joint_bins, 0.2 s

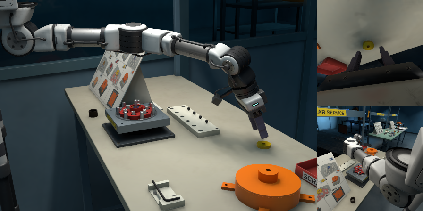R joints 17 89 96 49 -76 -71 127, 831 -474 52, 35 -10 -93, 28 96 0, 53. Torso joints 674. Base. Camera 176 -1305 490, 36 87 -33, 92 -39 -3

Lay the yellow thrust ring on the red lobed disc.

134 126 127 116 128 130 134 124 128 128 128 128
